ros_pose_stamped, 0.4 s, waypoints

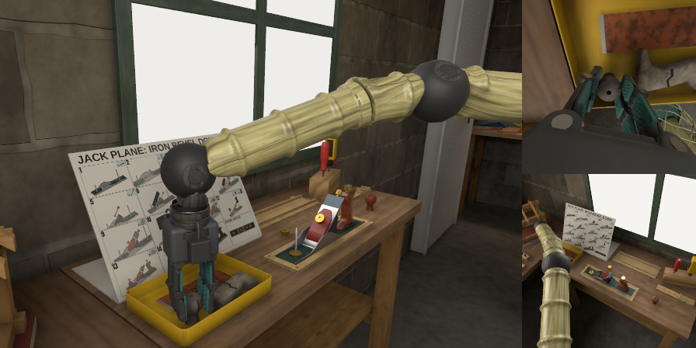R 981 110 46, 0 0 -100, -77 -64 0, 33. Base. Camera 773 658 426, 17 -95 -26, -98 -18 3
pose: {position: {x: 0.9812, y: 0.1104, z: 0.0459}, orientation: {x: 0.905, y: -0.425, z: 0.000, w: 0.001}}
gripper: {position: 0.0333}
base: {forward: 0.0000, left: 0.0000, turn_left: 0.000}

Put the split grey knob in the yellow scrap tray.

pose: {position: {x: 0.9814, y: 0.1103, z: 0.0456}, orientation: {x: 0.905, y: -0.425, z: -0.001, w: 0.002}}
gripper: {position: 0.0475}
